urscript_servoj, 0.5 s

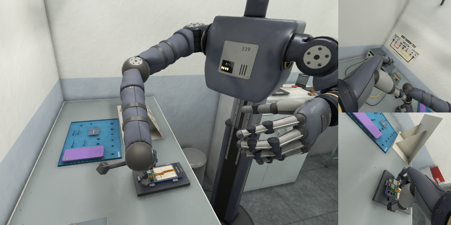R joints 75 3 -112 57 -80 105 -4, 464 -88 46, -22 5 -97, -56 -82 8, 31, tips 16 15 108, 16 79 108, 6 43 75, -10 40 66, -21 39 60. L joints 3 44 13 139 58 -57 83, 471 202 385, 35 -88 -32, -93 -37 -1, 96, tips 15 12 123, 21 -106 124, 4 -106 125, -13 -107 122, -28 -104 102. Torso joints 814. Base. Camera 805 311 555, -67 -60 -45, -69 73 5
servoj([1.3064, 0.0573, -1.9494, 0.9975, -1.3967, 1.8332, -0.0637]) # right
rq_move(172) # right
set_thumb([0.016, 0.015, 0.108]) # right
set_index([0.016, 0.079, 0.108]) # right
set_middle([0.006, 0.043, 0.075]) # right
set_ring([-0.010, 0.040, 0.066]) # right
set_little([-0.021, 0.039, 0.060]) # right
servoj([0.0443, 0.7702, 0.2219, 2.4304, 1.0176, -0.9948, 1.4414]) # left
rq_move(0) # left
set_thumb([0.015, 0.012, 0.123]) # left
set_index([0.021, -0.106, 0.124]) # left
set_middle([0.004, -0.106, 0.125]) # left
set_ring([-0.013, -0.107, 0.122]) # left
set_little([-0.028, -0.104, 0.102]) # left
set_torso([0.814])
set_base([0.000, 0.000, 0.0000])

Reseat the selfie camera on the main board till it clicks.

servoj([1.3004, 0.0277, -1.9778, 0.9731, -1.4402, 1.8333, -0.1582]) # right
rq_move(173) # right
set_thumb([0.016, 0.015, 0.107]) # right
set_ring([-0.009, 0.040, 0.065]) # right
set_little([-0.021, 0.039, 0.059]) # right
set_base([0.000, 0.000, -0.0001])
